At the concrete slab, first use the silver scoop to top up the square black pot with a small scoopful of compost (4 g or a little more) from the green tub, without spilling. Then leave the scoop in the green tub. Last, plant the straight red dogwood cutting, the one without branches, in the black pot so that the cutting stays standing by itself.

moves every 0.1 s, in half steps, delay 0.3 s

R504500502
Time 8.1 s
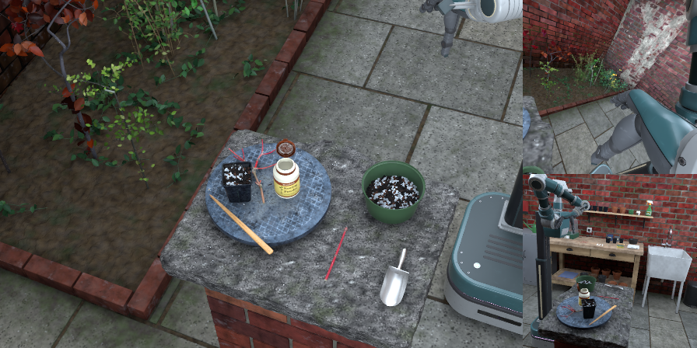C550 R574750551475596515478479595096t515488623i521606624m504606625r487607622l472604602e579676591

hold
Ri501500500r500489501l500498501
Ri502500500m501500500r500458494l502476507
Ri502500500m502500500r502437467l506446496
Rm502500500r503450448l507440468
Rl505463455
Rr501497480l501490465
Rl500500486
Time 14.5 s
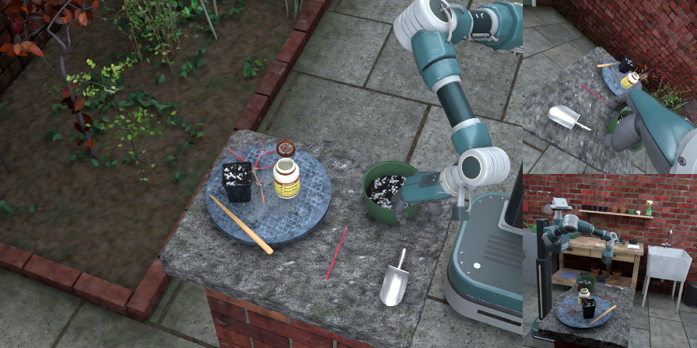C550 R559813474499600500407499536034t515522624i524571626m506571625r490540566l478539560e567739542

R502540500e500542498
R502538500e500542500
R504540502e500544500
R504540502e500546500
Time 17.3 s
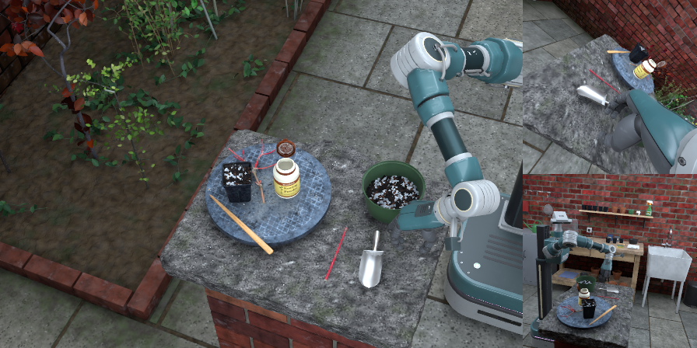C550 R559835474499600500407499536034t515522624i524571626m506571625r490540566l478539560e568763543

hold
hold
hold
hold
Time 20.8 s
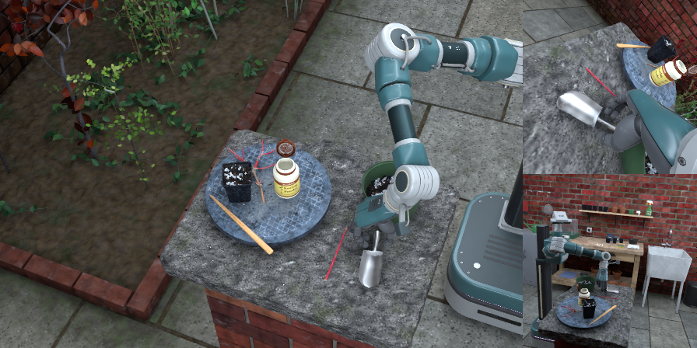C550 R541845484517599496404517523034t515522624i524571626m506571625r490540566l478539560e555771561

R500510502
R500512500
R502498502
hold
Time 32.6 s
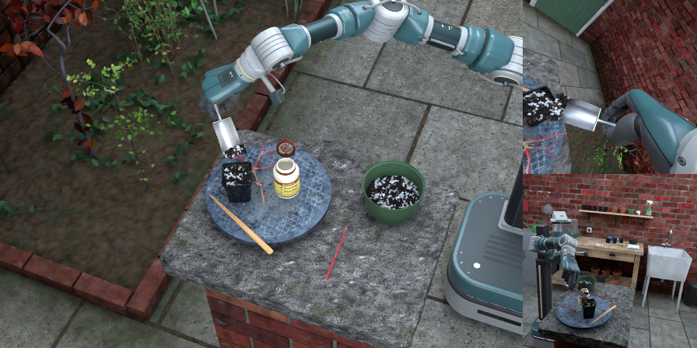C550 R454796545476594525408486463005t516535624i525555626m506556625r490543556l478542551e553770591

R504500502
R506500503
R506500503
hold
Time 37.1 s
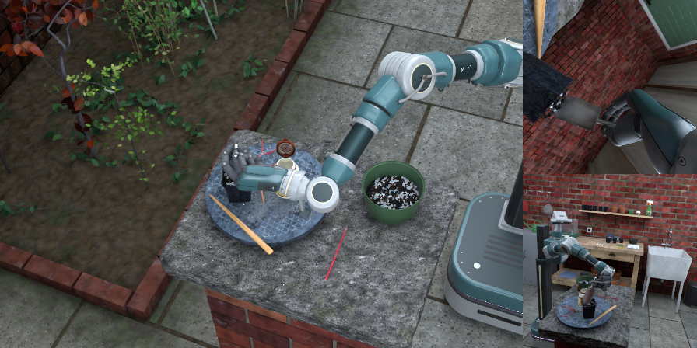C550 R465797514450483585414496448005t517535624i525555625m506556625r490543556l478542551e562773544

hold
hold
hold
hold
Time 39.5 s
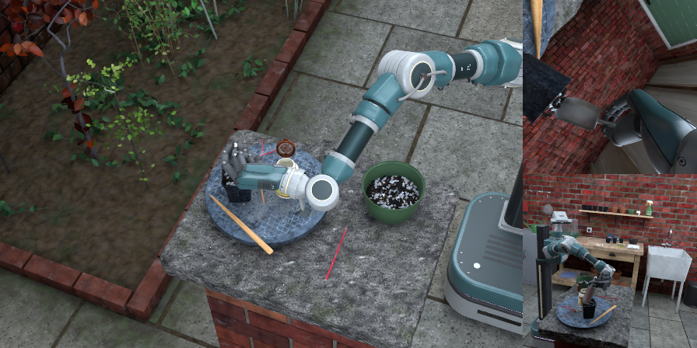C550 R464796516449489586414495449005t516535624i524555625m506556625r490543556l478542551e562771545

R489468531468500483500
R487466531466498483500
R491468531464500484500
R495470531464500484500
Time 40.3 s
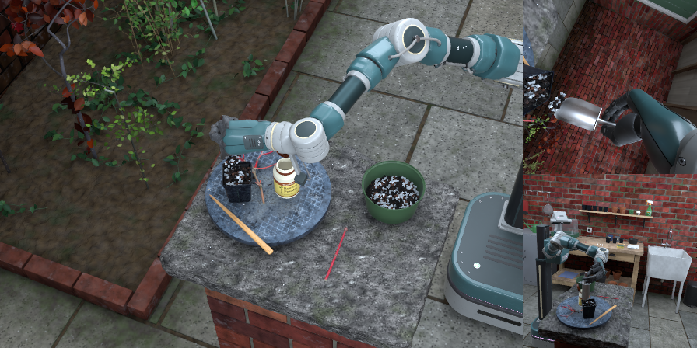C550 R460788526452535581413492451005t516535624i524555625m506556625r490543556l478542551e559762563

R539484508464504485500e494494541
R551488505466506485500e496496543
R568496499466508485500e496494545
R584502494466510485500e501492548
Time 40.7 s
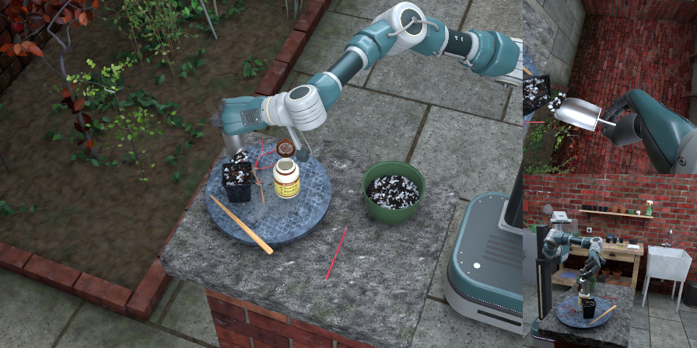C550 R464784529460561568411491456005t516535624i524555625m506556625r490543556l478542551e559760571

R598510494471510489500e499496554
R606516497477510490500e499502554
R609522501483510492500
R609526503487510493500
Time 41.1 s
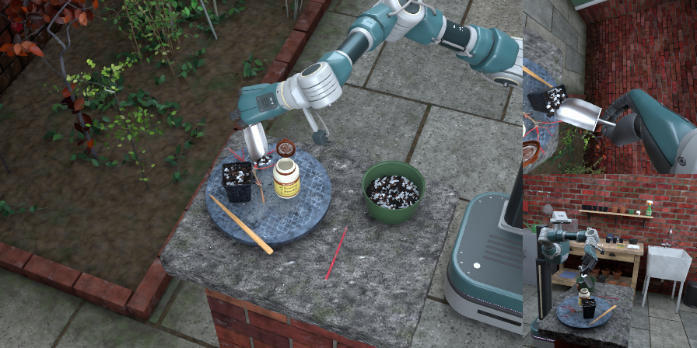C550 R477785528469577555408490463005t516535624i524555625m506556625r490543556l478542551e559758582

R609530503491508495500
R607532505494508497500e497510530
R607534505496506496500e498508522
R607534505498506498500e514484515
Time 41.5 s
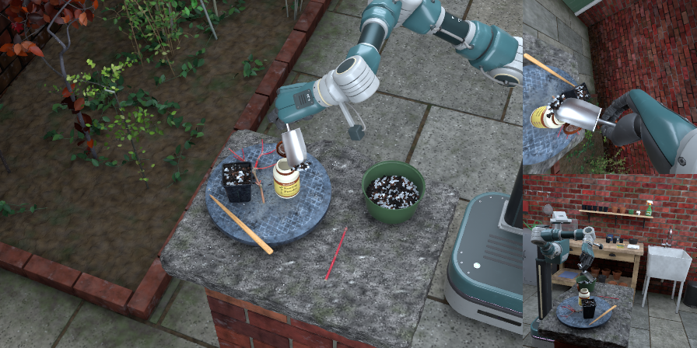C550 R502791527477585547405490471005t516535624i524555625m506556625r490543556l478542551e560759592

R609534505500506498500e531456507
R609534505500506498500e542440500
R603534506498506498500e534454495
R597532506498506498500
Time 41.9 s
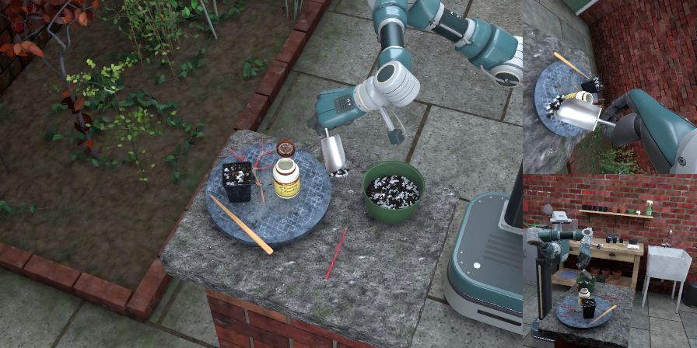C550 R523798528479587545404490475005t516535624i524555625m506556625r490543556l478542551e563755596

R583528506500506498500
R569524505500504498500
R551516503500504498500
R534510503
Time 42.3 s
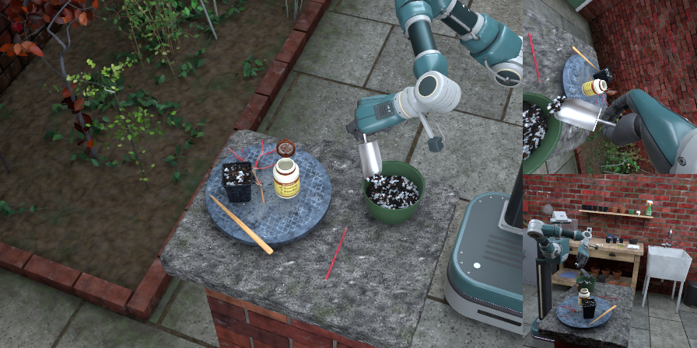C550 R543805529481587545403490478005t516535624i524555625m506556625r490543556l478542551e568748594

R518504502
R508500501
hold
hold
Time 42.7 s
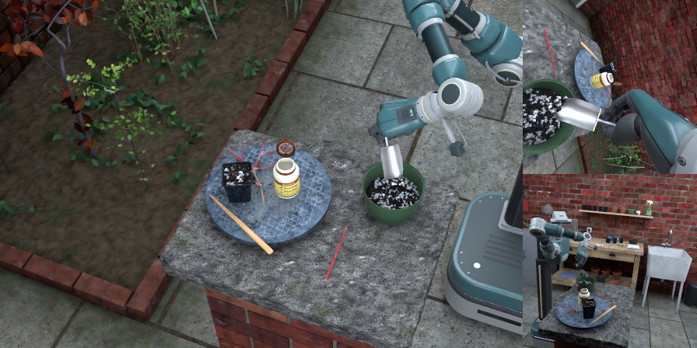C550 R550808529483588545402491480005t516535624i524555625m506556625r490543556l478542551e569746592

hold
hold
R502500500
R502500498
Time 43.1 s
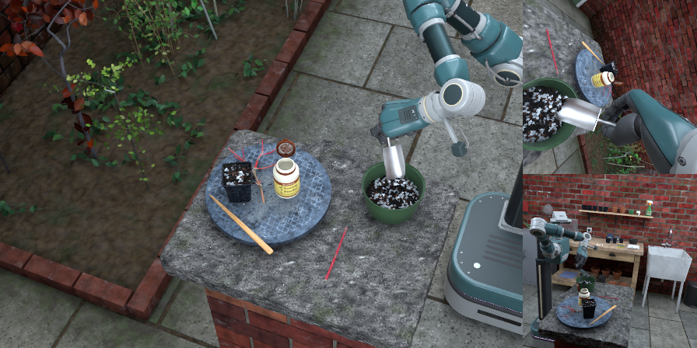C550 R550807529483588545402491480005t516535624i524555625m506556625r490543556l478542551e569746592

hold
hold
hold
R492494503498500500500
R478488504496498500500
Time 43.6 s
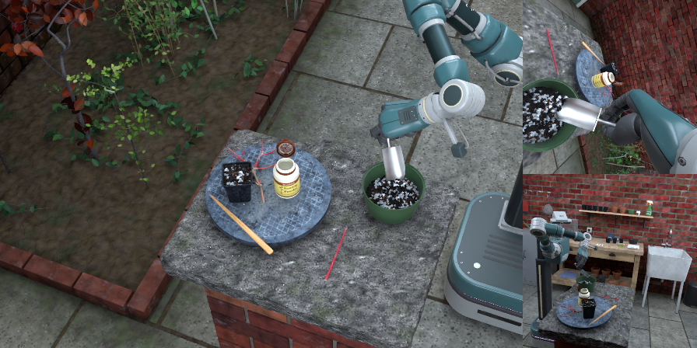C550 R550808529483588545402491480005t516535624i524555625m506556625r490543556l478542551e569746592

R461478508494498499500
R445470510492498499500e496514537
R427462509490498499500e502508540
R413454511488496499500
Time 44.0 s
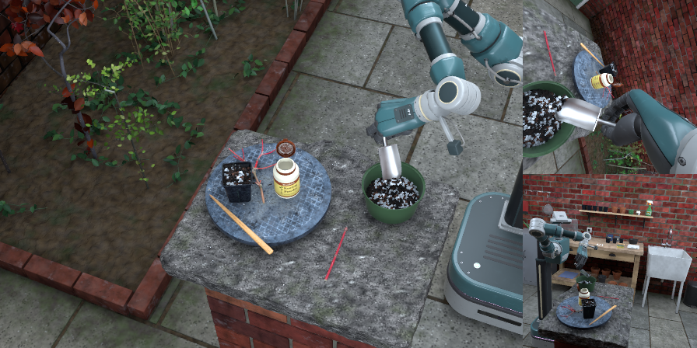C550 R546806529483589543403491479005t516535624i524555625m506556625r490543556l478542551e568748595

R405452512488496499500
R399452514488496499500
R399452514488496499500
R399454514488496499500
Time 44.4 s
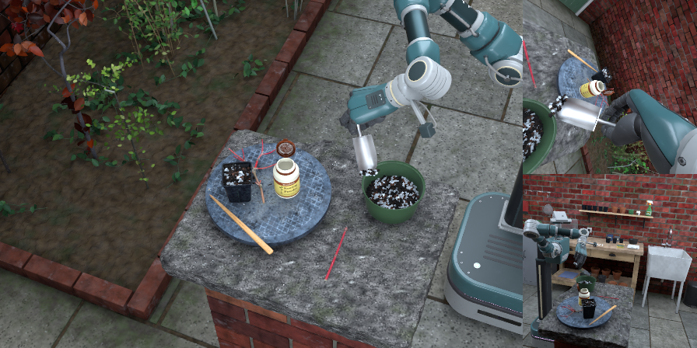C550 R526796531484592535403491478005t516535624i524555625m506556625r490543556l478542551e568751603

R399460514490496501500
R395466517492496503500
R393474517494496503500
R393484519496494504500
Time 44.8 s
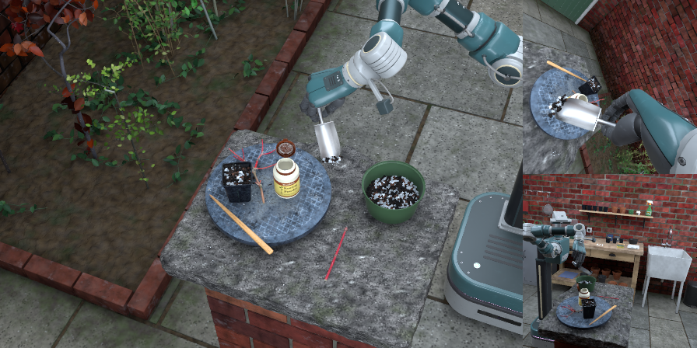C550 R504788534484595527403490476005t516535624i524555625m506556625r490543556l478542551e565755605

R396498521501494508500e477524476
R396512523505494510500e475528470
R400528522509494509500
R408536521511496511500
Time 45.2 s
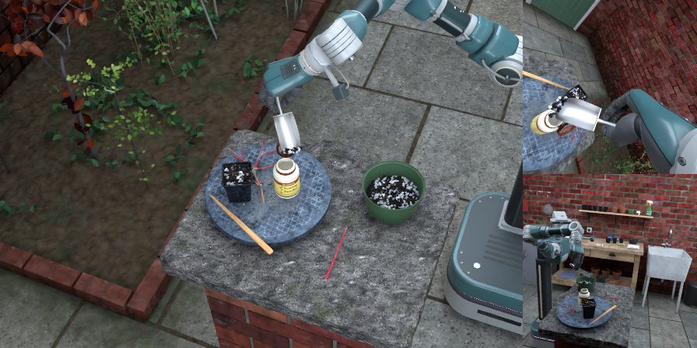C550 R484785538481595526404488473005t516535624i524555625m506556625r490543556l478542551e562758601

R424536520511496511500
R439530516509496511500
R457520512507496507500
R473512509505498506500t504517494m499492496
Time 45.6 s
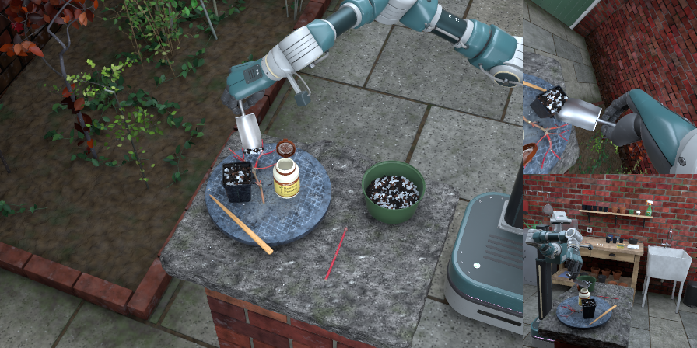C550 R464792543475591532406485469005t516535624i524555625m506556625r490543556l478542551e558762595

R488504503
hold
hold
hold
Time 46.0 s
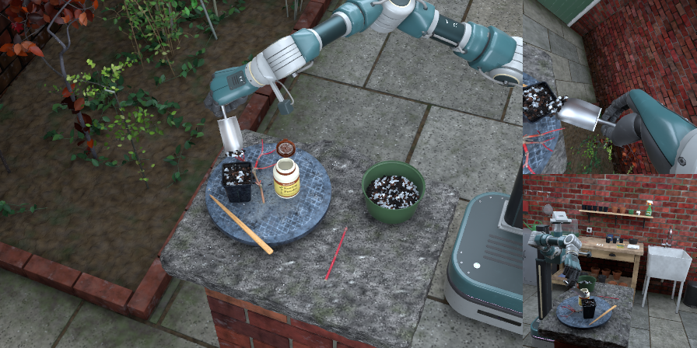C550 R457795545471589535407483467005t516535624i524555625m506556625r490543556l478542551e556764591

hold
hold
R506500497504498502500
R507498493508498503500
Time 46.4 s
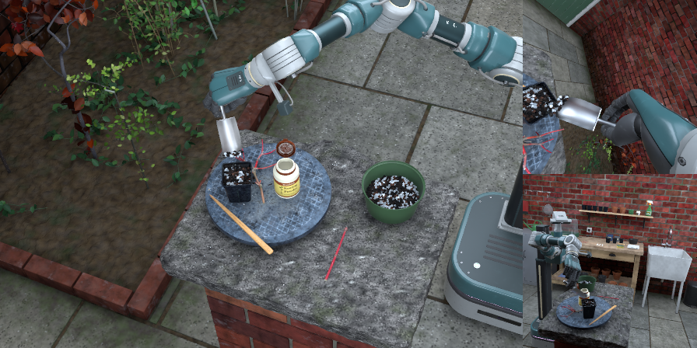C550 R457795545471589535407482467005t516535624i524555625m506556625r490543556l478542551e556764591

R507498487515496507500
R508496483519494510500
R510496477525490512500
R511498473531490513500
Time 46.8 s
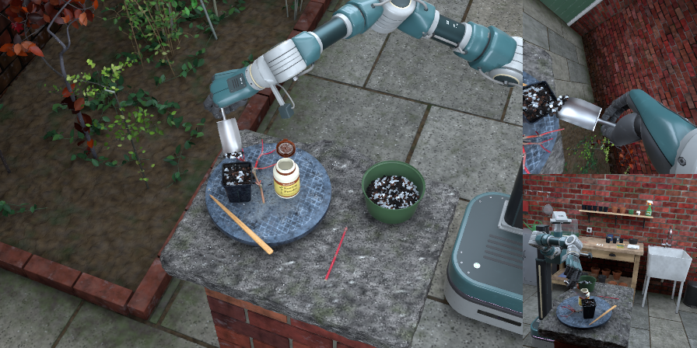C550 R457795543467585541409482464005t516535624i524555625m506556625r490543556l478542551e557763590

R513498469534490515500
R513498469534488517500
R513498469534488517500t502517494m500493496e503494470
R513502471536488516500
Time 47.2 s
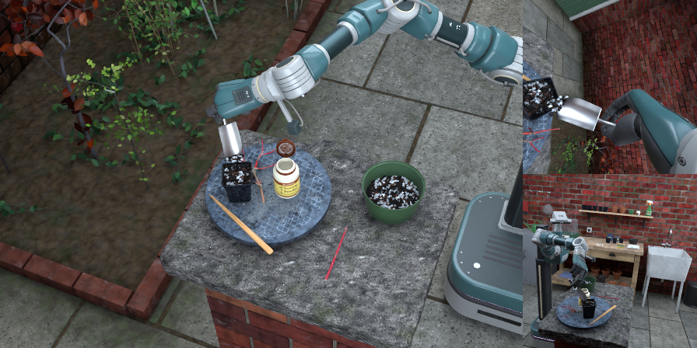C550 R458794537456571555413483453005t516535624i524555625m506556625r490543556l478542551e558760584

R515504468536488515500
R517502468536486515500
R517502468534486515500
R517504468534486515500
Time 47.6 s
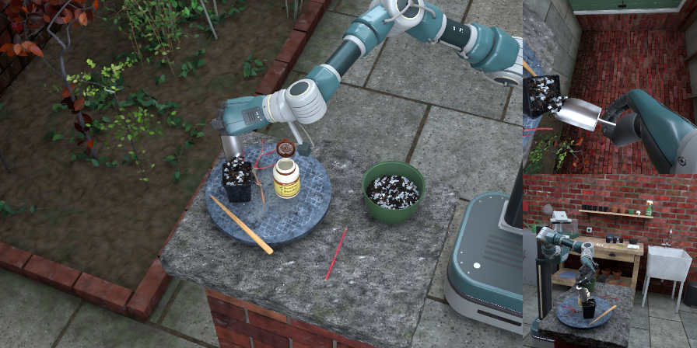C550 R460794532446553565419487443005t516535624i524555625m506556625r490543556l478542551e560758578

R517506468534488515500
R517508468534488515500
R519508470536488515500
R519510470536488515500
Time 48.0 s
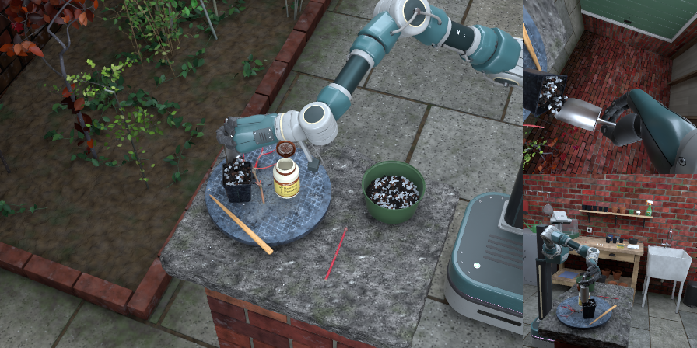C550 R462794524434527570426495432005t516535624i524555625m506556625r490543556l478542551e562756571

R519512470536488515500
R517512470536490515500e504512461
R517514470536490515500e499518466
R519514472536492515500e491524475
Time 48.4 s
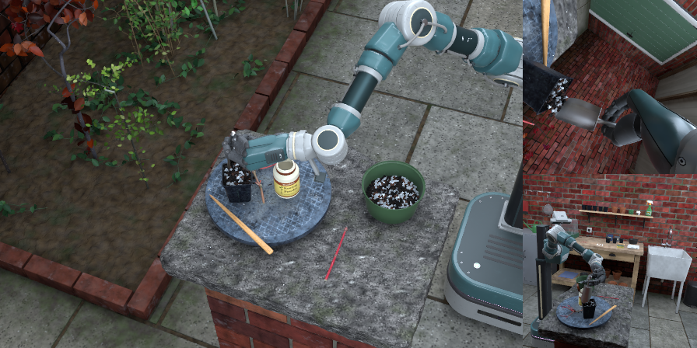C550 R465796518427506568432505427005t516535624i524555625m506556625r490543556l478542551e564755563

R519514472536492515500e493522475
R517514474534492515500
R516512476529492511500
R514510482525494510500
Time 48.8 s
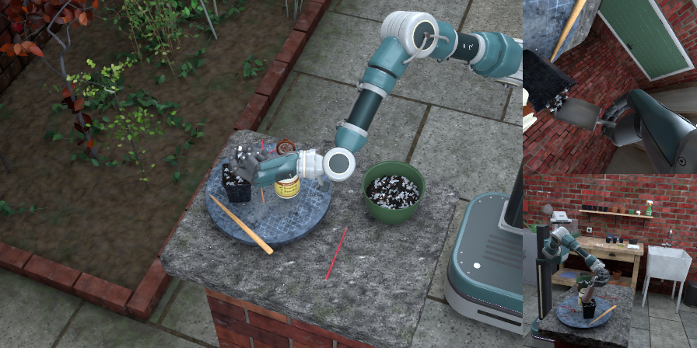C550 R468798512424481562436517425005t516535624i524555625m506556625r490543556l478542551e563758558

R511506489519496506500
R507504493511498505500
hold
R504498500502500502500
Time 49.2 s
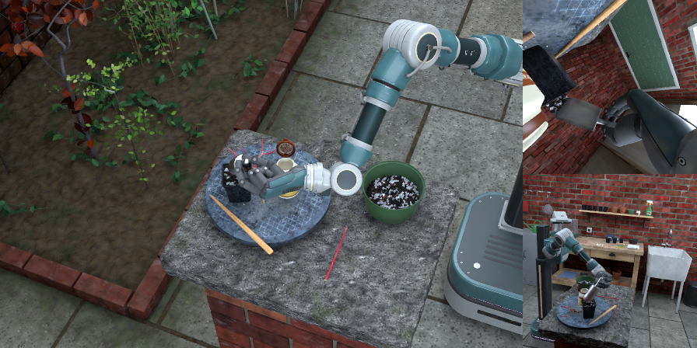C550 R470800507423465553438527427005t516535624i524555625m506556625r490543556l478542551e565759552

hold
hold
R502498502
hold
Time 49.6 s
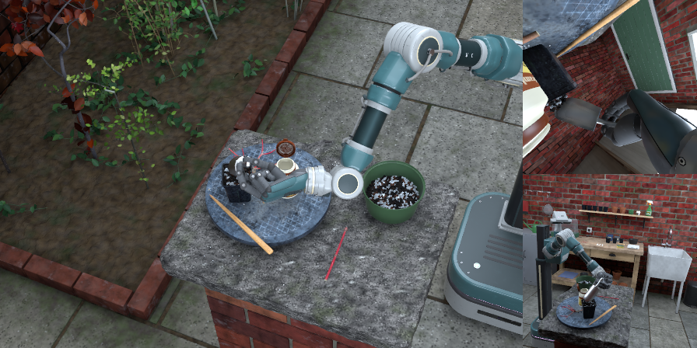C550 R470800507423463552437528427005t516535624i524555625m506556625r490543556l478542551e565760551

hold
hold
hold
R504496504
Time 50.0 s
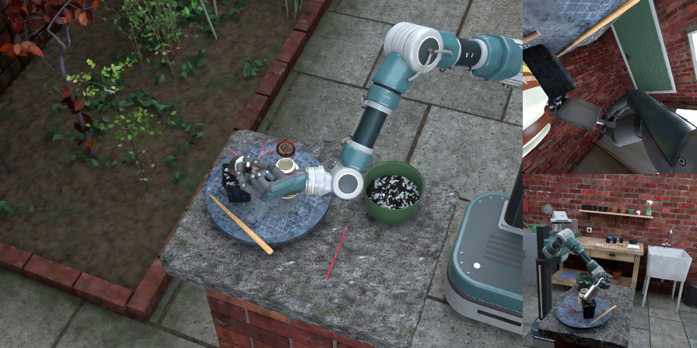C550 R470800507423463552437528427005t516535624i524555625m506556625r490543556l478542551e565760551

hold
hold
hold
hold
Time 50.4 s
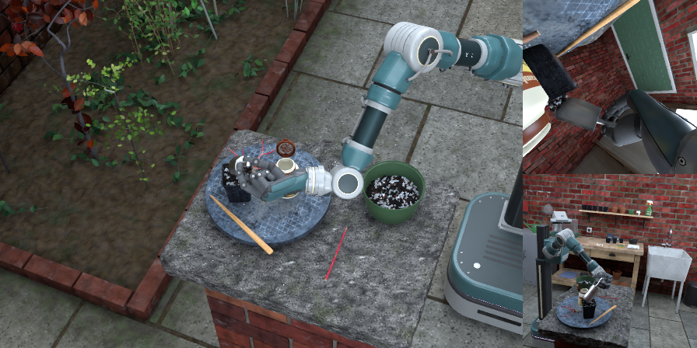C550 R470800507423463552437528427005t516535624i524555625m506556625r490543556l478542551e565759551

hold
hold
hold
hold
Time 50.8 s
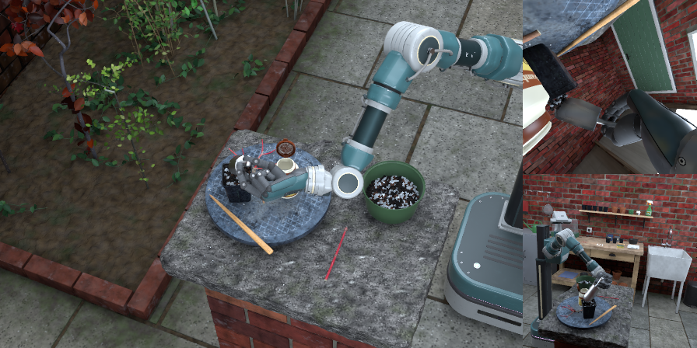C550 R470800507423463552437528427005t516535624i524555625m506556625r490543556l478542551e565759551

hold
hold
hold
hold
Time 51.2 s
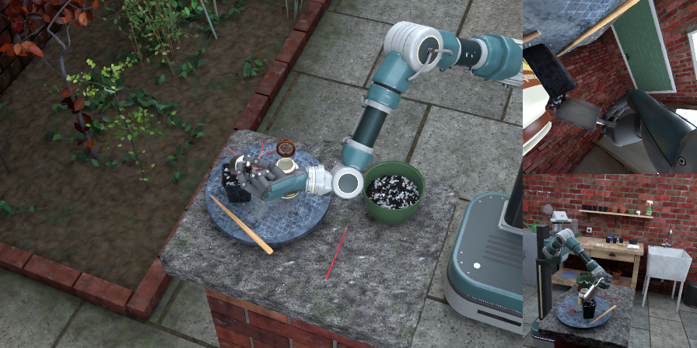C550 R470800507423463552437528427005t516535624i524555625m507556625r490543556l478542551e565759551

hold
hold
hold
hold
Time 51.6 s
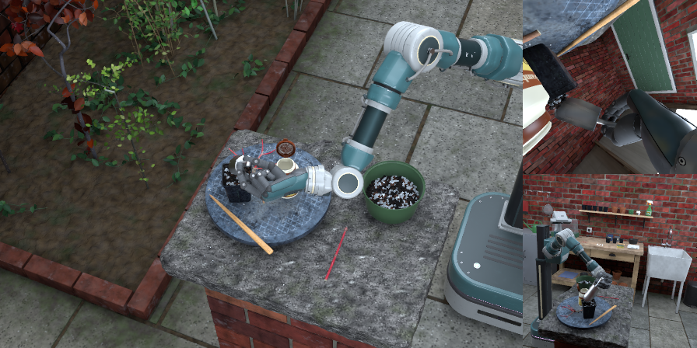C550 R470800507423463552437528427005t516535624i524555625m506556625r490543556l478542551e565759551

hold
hold
hold
hold
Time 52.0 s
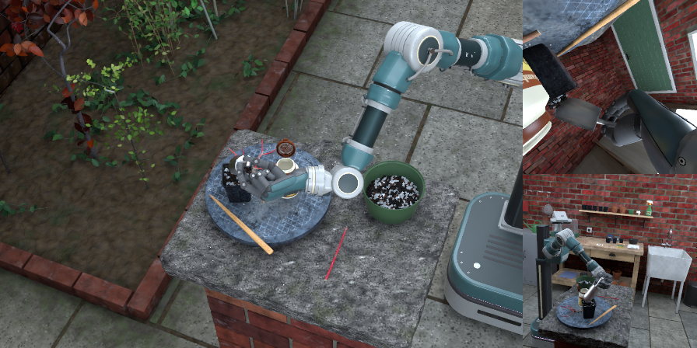C550 R470800507423463552437528427005t516535624i524555625m507556625r490543556l478542551e565759551

hold
hold
hold
hold
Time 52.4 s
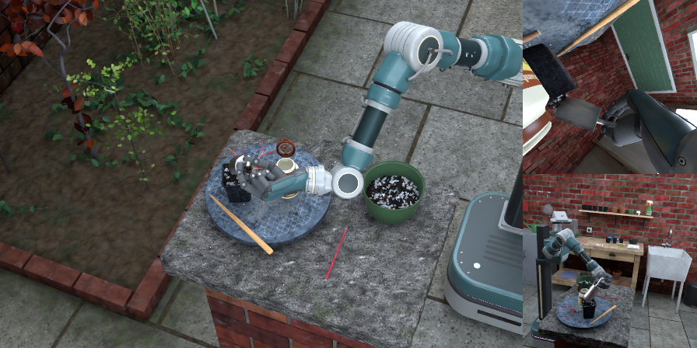C550 R470800507423463552437528427005t516535624i524555625m506556625r490543556l478542551e565759551

hold
hold
Rt504518494i498491497
hold
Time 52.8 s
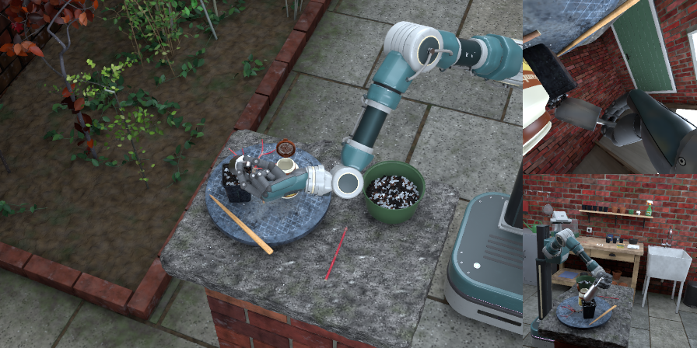C550 R470800507423463552437528427005t516535624i524555625m506556625r490543556l478542551e565759551

hold
hold
hold
hold
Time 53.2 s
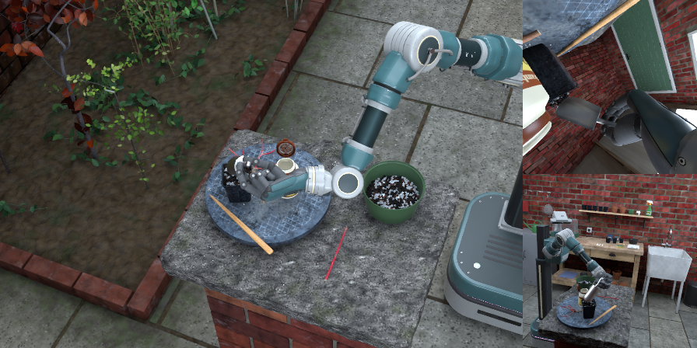C550 R470800507423463552437528427005t517536624i524556626m507556625r490543556l478542551e565759551

hold
R500492502t502517494i497489496
R500484502
R498478504
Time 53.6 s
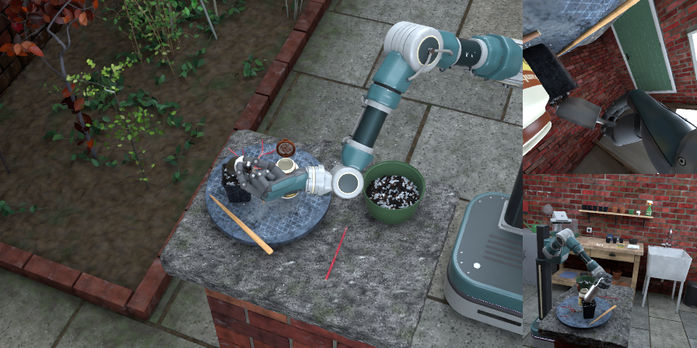C550 R470800507423463552437528427005t517536624i524556626m507556625r490543556l478542551e565759551

R498476504
R498478504
R500482504
R500488502
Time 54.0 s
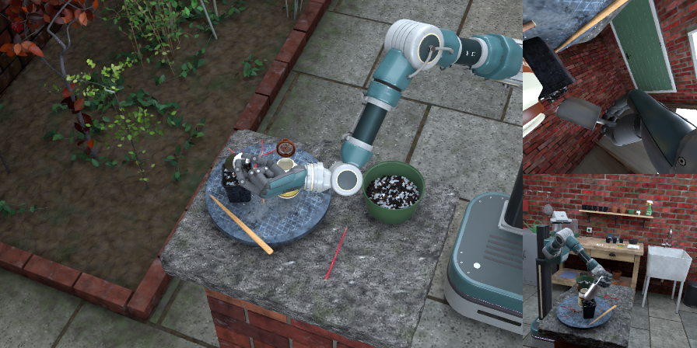C550 R469796507423463552437528427005t516536624i523556626m507556625r490543556l478542551e566758552

R502494502
hold
hold
hold
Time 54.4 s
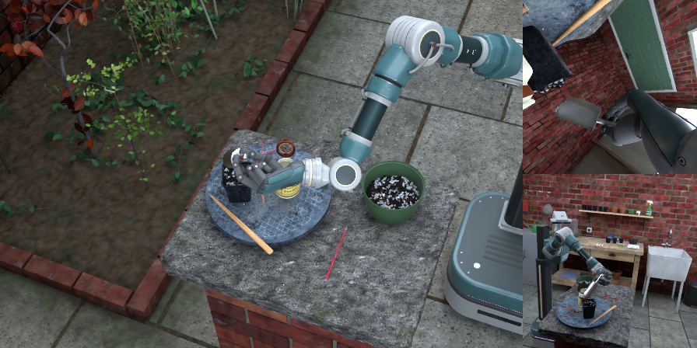C550 R469795508423463552437528427005t516536624i523556626m507556625r490543556l478542551e566757553

R502496504496502498500
R501492508492502497500
R497486512485504493500
R495482515481504490500
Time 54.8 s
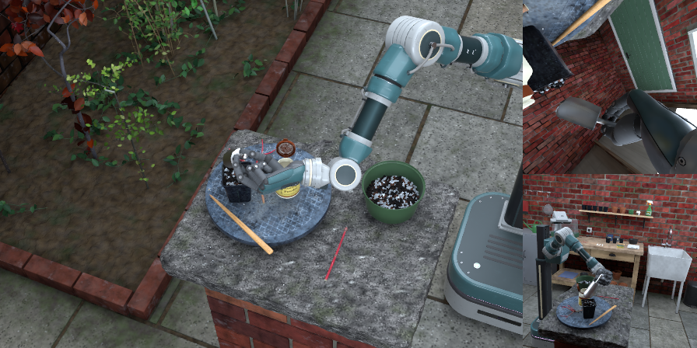C550 R469794508423465553437527427005t516536624i523556626m507556625r490543556l478542551e566757553

R492478519475506488500
R490474523471508487500
R489472527468510485500e489502533
R489470527466510483500
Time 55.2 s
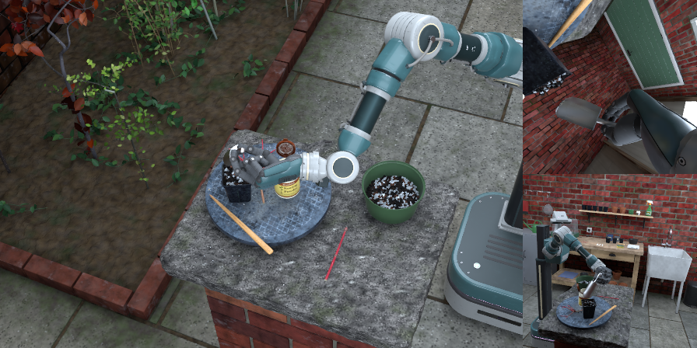C550 R467792511423479560436520426005t516536624i523556626m507556625r490543556l478542551e565755557

R489472527466510483500
R490470525466510483500t501516494m499493497
R494474525466510483500
R498474524466510483500
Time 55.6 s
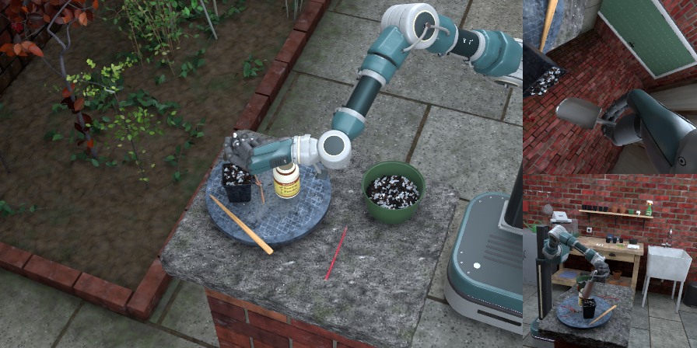C550 R464788516426500568433511427005t516536624i523556626m507556625r490543556l478542551e564755564

R502478522466510483500
R506480519466510485500
R510484517468510483500
R516486517468510483500
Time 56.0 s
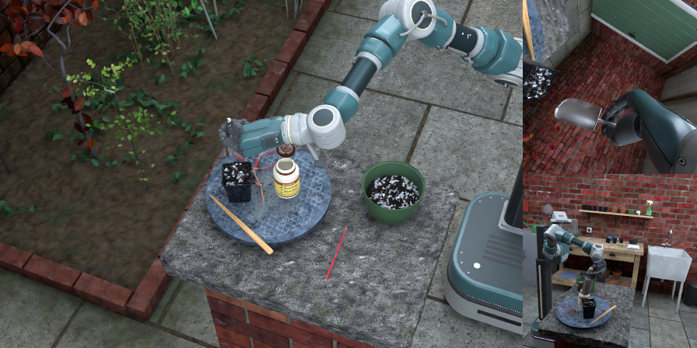C550 R464784521434528570428501431005t515536624i523555626m506556625r490543556l478542551e563754569

R522488514468512483500
R525492512468512483500
R531494509468512481500
R537498508468512481500
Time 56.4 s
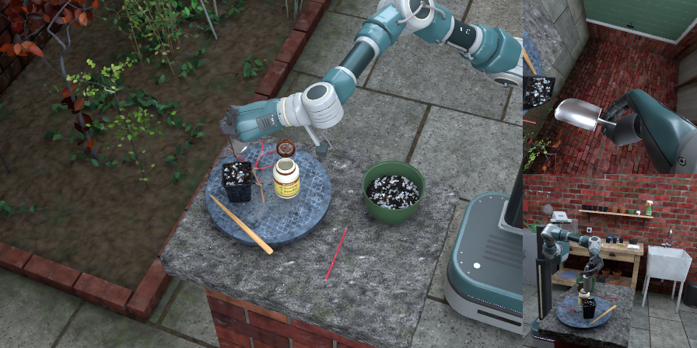C550 R467782524444551565422495437005t515536624i523555626m506556625r490543556l478542551e563753574

R547502507468512481500e493506533
R557508506468514483500
R573514509470516483500
R589518509472516485500
